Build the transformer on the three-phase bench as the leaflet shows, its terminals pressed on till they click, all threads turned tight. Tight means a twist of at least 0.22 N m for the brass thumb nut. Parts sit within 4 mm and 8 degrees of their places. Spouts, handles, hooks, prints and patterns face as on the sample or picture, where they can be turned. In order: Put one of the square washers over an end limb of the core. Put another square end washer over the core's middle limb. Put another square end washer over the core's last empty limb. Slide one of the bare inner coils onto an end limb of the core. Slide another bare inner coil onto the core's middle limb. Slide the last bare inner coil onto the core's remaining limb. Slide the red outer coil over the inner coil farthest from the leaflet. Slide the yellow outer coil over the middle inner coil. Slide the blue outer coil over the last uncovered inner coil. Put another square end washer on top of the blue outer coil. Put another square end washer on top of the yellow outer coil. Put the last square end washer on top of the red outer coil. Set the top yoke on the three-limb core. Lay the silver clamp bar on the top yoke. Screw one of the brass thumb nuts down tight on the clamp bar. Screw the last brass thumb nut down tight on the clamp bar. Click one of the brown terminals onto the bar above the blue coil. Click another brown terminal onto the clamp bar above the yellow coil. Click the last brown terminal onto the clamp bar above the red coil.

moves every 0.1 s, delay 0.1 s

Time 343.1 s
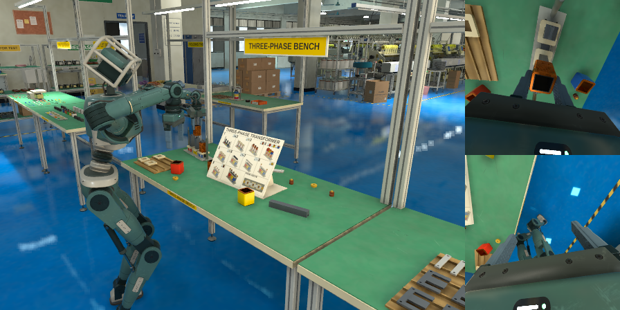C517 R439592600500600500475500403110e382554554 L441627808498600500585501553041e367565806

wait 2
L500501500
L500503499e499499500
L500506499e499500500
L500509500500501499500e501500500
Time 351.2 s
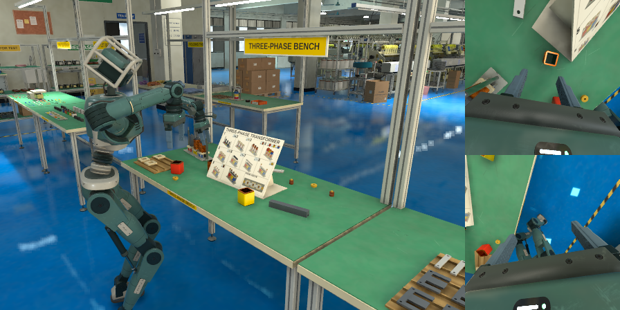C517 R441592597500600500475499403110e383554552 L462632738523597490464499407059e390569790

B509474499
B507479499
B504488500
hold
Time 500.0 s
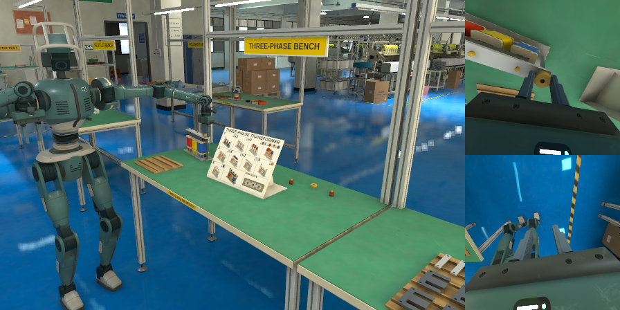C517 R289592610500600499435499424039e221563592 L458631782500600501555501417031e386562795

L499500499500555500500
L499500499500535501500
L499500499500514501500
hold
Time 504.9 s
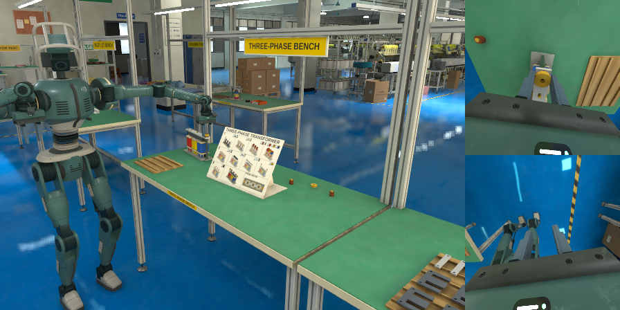C517 R289592610500600499435499424039e221563592 L458631782499600501407500464031e386561795

L500501500500559500500
Re500500499 L500501500500559500500e501497499
L500501500500558500500
L500501500500558500500
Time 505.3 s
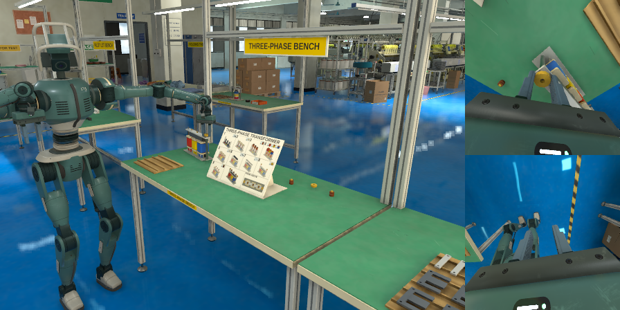C517 R289592610500600499435499424039e221563592 L458631782499600501411499545031e386561795

L500501500500558501500
L500501500500558501500
L500501500500558500500
L500501500500558500500
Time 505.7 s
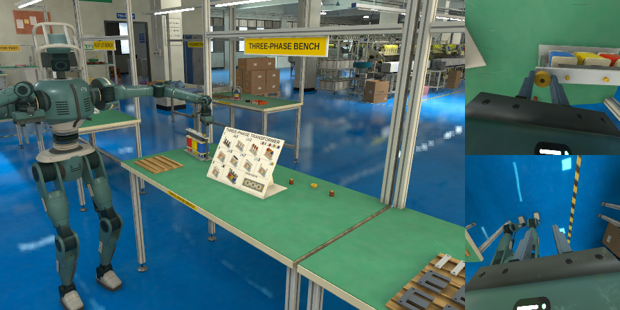C517 R289592610500600499435499424039e221563592 L458631782499600501473499596031e386561795

L500501499500558500500
L500501499500559500500
L500501499500558500500
L500500499500558500500
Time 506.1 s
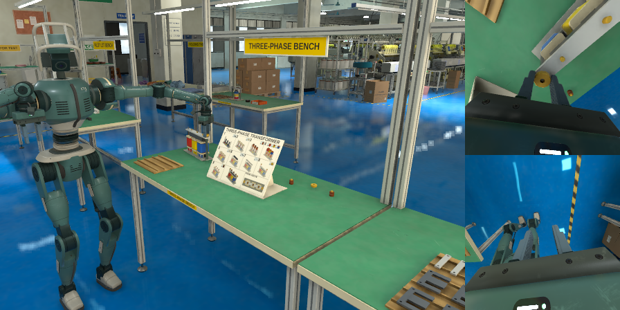C517 R289592610500600499435499424039e221563592 L458631782499600501554500584031e386562795

Re500500499 L500500499500559500500e501497499
L500500499500559500500
L500500499500558500500
L500500499500558500500
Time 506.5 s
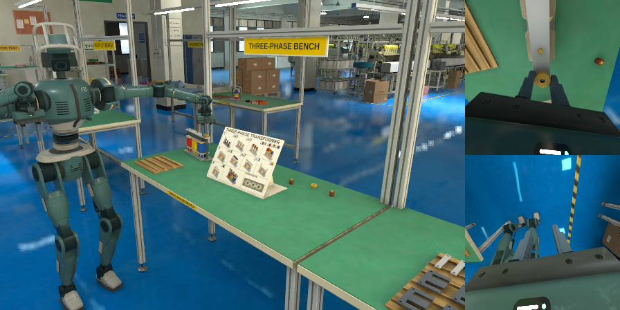C517 R289592610500600499435499424039e221564592 L458631782499600501599501517031e386561795

L500500499500558500500
L500500499500558500500
L500500499500558500500
L500500499500558500500
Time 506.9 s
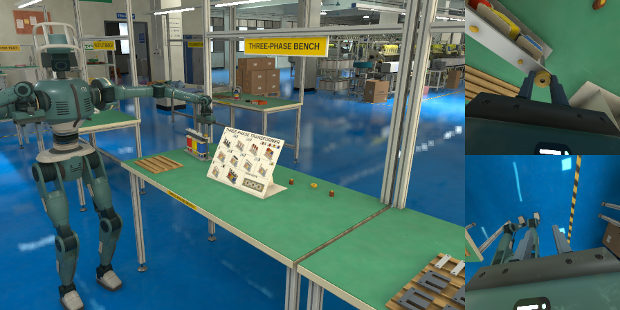C517 R289592610500600499435499424039e221563592 L458631782499600501579501438031e386562795

L500500499500558500500
L500500499500554500500
L500500499500535500500
L500500499500514500500
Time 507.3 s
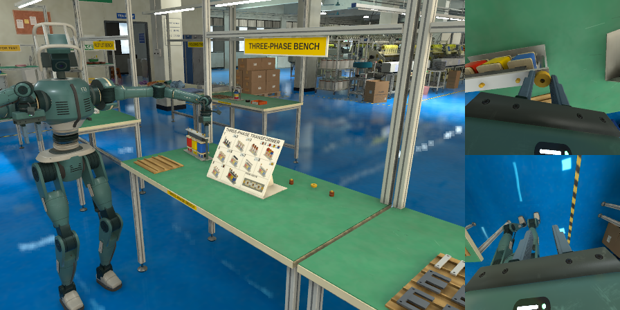C517 R289592610500600499435499424039e221563592 L458631782499600501509501400031e386562795

hold
hold
L500500499500500500510
L500500499500500500509
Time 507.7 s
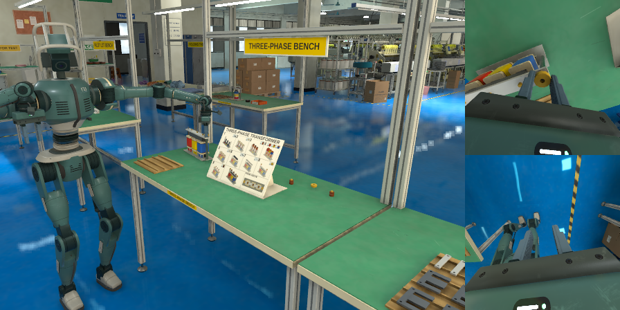C517 R289592610500600499435499424039e221563592 L458631782499600501497501400031e386563795

hold
hold
L500500501500496500500
L500500501500477500500e501497500
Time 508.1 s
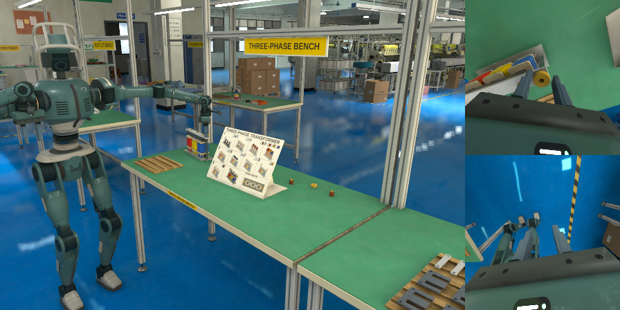C517 R289592610500600499435499424039e221563592 L458632781499600501497501400040e386563795

L499500501500456500500
L500500500500444500500
L500500500500442500500
L500500500500442500500
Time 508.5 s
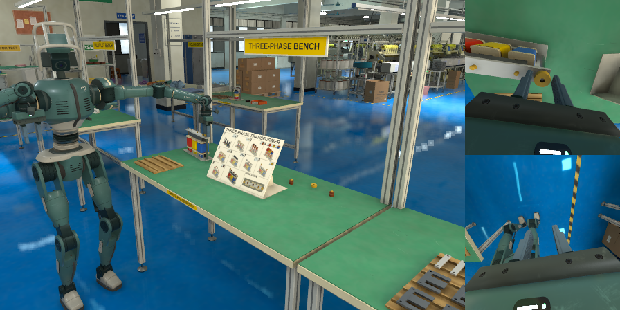C517 R289592610500600499435499424039e221563592 L458632782499600501556501417040e386562795

L500500500500442500500
L500500500500442500500
L500500500500442500500
Re500500499 L500500500500442500500e500496500
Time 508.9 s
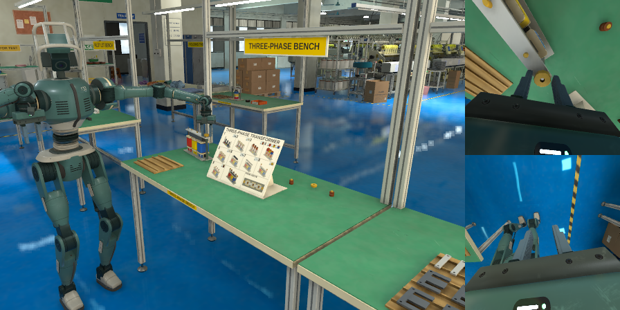C517 R289592610500600499435499424039e221563592 L458631782499600501599501486040e386562795

L500500500500442500500
L500499500500442500500
L500500500500442500500
L500500501500442500500
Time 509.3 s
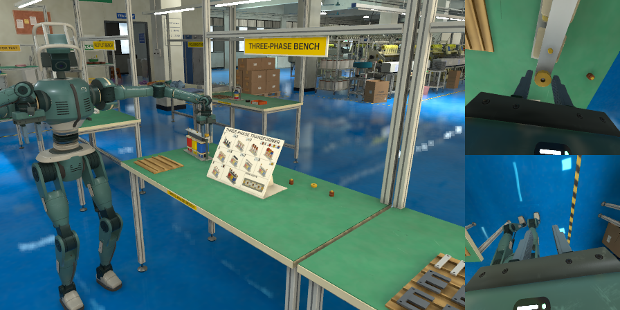C517 R289592610500600499435499424039e221563592 L458631782499600501577500564040e386561795

L500500500500442500500
L500500500500442500500
L500500500500442500500
L500500500500442500500
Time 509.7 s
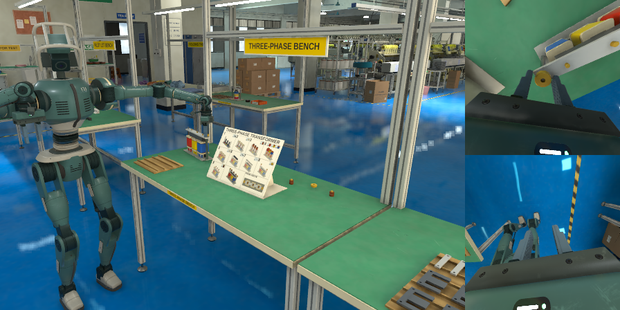C517 R289592610500600499435499424039e221563592 L458631782499600500505500600040e386562795

Re500500499 L500500500500442500500e500497500
L500500500501442500500
L500500500500442500500
L500500500500442500500
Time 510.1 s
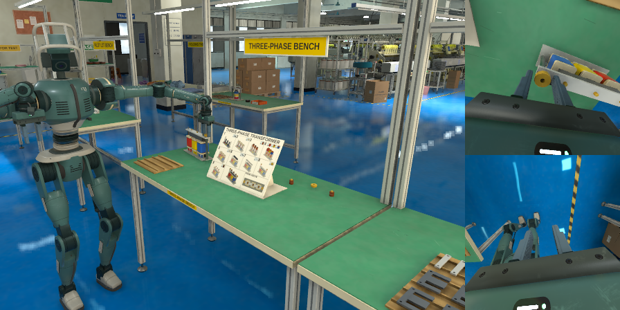C517 R289592610500600499435499424039e221563592 L458631782499600501429499571040e386561795

L500500500500442500500
L500500500500442500500
L500500500500442500500
L500500500500442500500
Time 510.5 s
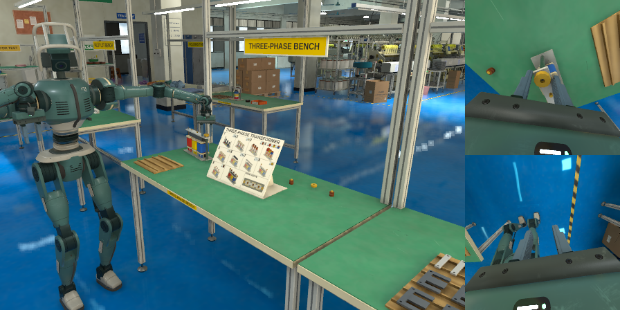C517 R289592610500600499435499424039e221563592 L458631782499600501400499495040e386561795

Re500500499 L500500500500442500500e501497498
L500500500500442500500
L500500500500446500461
L500501500500465500500
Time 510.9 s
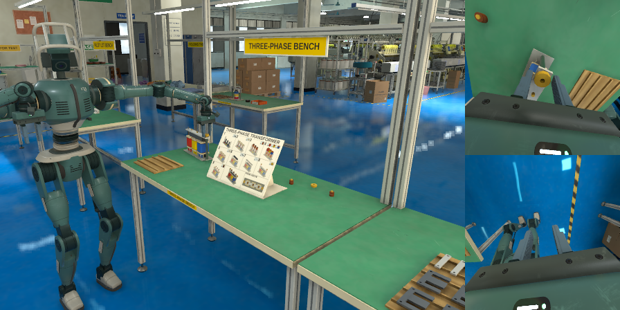C517 R289592610500600499435499424039e221563592 L458631782500600501436500423040e386561795

L500501500
L500501499500498500500
hold
hold
L500501500500523500500
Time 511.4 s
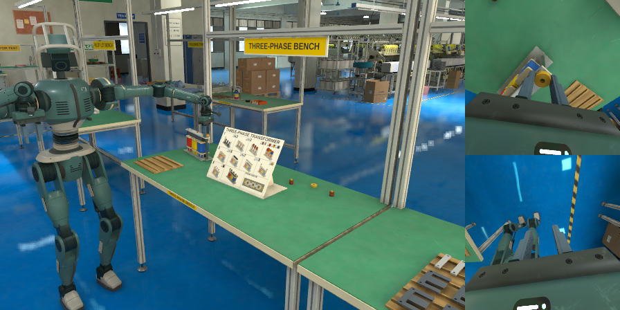C517 R289592610500600499435499424039e221563592 L458632782499600501454501411030e386561795

L500501500500547500500
L500501500500558500500
L500501500500557500500
L500501500500557500500
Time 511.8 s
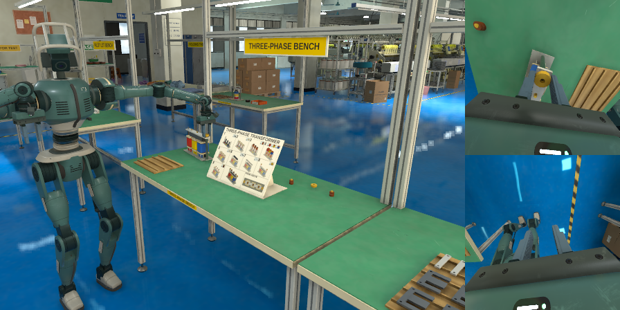C517 R289592610500600499435499424039e221563592 L458632782500600501415500447030e386561795

L500501500500558501500
Re500500499 L500501500500559500500e501498498
L500501499500558500500
L500500499500558500500
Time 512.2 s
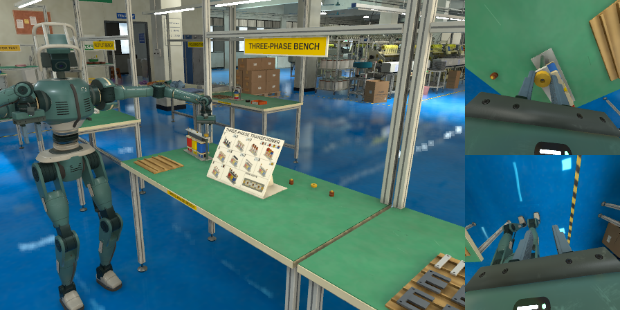C517 R289592610500600499435499424039e221563592 L458632782499600501404499527030e386561795

L500500500500558500500
L500500500500558500500
L500500500500558500500
L500500499500558500500
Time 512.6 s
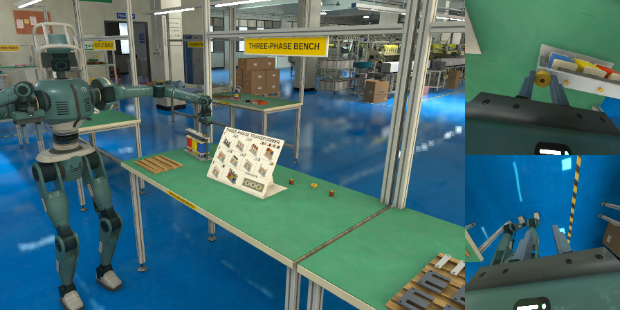C517 R289592610500600499435499424039e221563592 L458632782499600501455499589030e386561795

L500500499500558500500
L500500499500558500500
L500500499500558500500
L500500499500558500500e501498500
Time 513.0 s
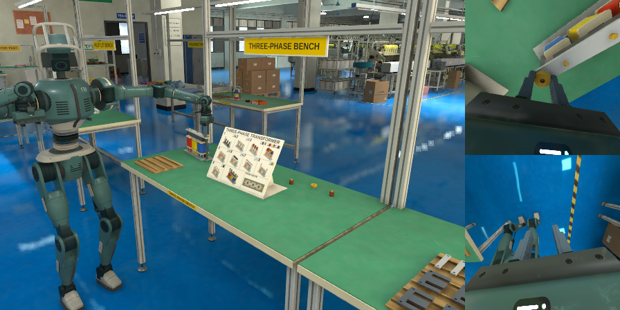C517 R289592610500600499435499424039e221563592 L458632782499600501535500594030e386562795

Re502502500 L500500499500558500500
L500500499500559500500
L500500499500558500500
L500500499500558500500
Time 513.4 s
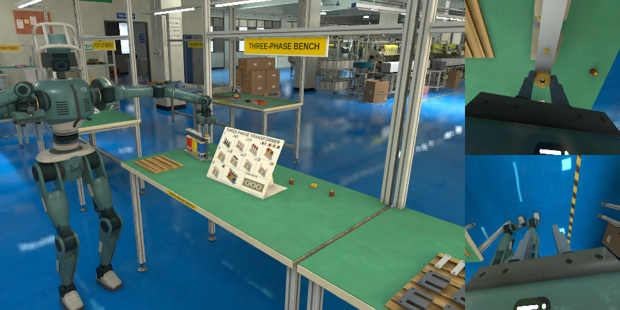C517 R289592610500600499435499424039e221564592 L458632782499600501593501536030e386562795

L500500499500558500500
L500500499500558500500e501498500
L500500499500559500500
L500500499500559500500
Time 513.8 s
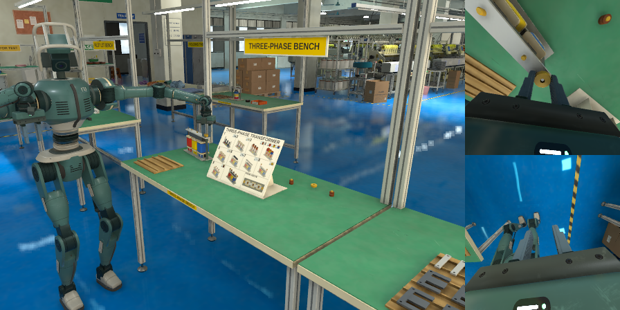C517 R289592610500600499435499424039e221564592 L458632782499600501590501456030e386562795

L500500499500558500500
L500500499500558500500
L500500499500554501500
L500500499500535501500
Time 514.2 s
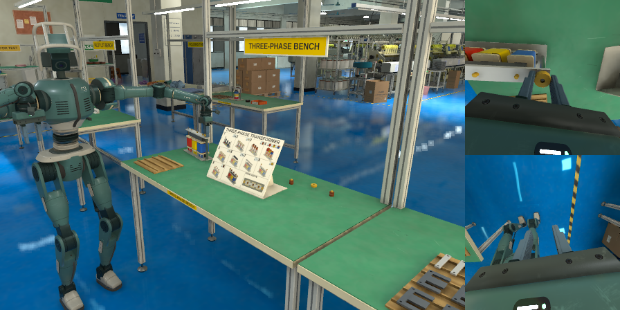C517 R289592610500600499435499424039e221563592 L458632782500600501527501404030e386562795

L500500499500514500500
hold
hold
L500500499500499500510
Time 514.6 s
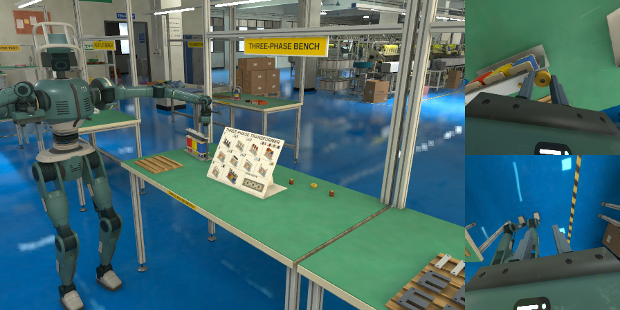C517 R289592610500600499435499424039e221563592 L458632782499600501496501400030e386562795

hold
hold
hold
L500500501500496500500
